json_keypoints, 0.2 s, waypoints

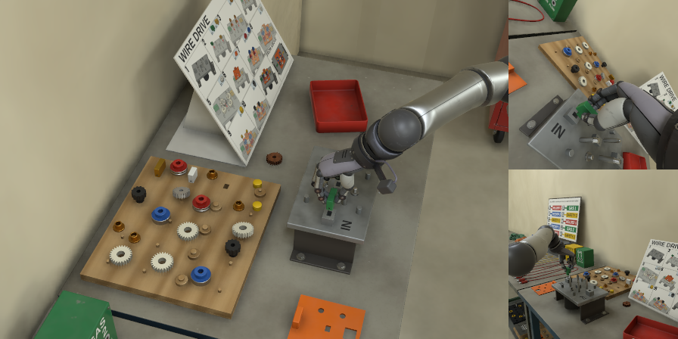R 441 -248 149, 0 0 -100, 98 -17 0, 7, tips 12 29 104, 20 49 105, 5 48 105, -8 36 47. Base. Camera 503 636 1075, 7 -71 -70, -100 -10 1
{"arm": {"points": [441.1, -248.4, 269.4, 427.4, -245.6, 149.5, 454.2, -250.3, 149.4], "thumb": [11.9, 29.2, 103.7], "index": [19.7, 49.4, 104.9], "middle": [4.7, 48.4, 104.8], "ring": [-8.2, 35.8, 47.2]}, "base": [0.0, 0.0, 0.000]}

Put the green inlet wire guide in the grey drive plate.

{"arm": {"points": [440.7, -248.6, 265.4, 432.9, -246.2, 145.3, 452.7, -249.3, 145.6], "thumb": [13.3, 43.2, 98.7], "index": [18.7, 42.9, 102.7], "middle": [4.5, 41.2, 101.5], "ring": [-8.2, 34.4, 47.9]}, "base": [0.1, -0.1, -0.001]}
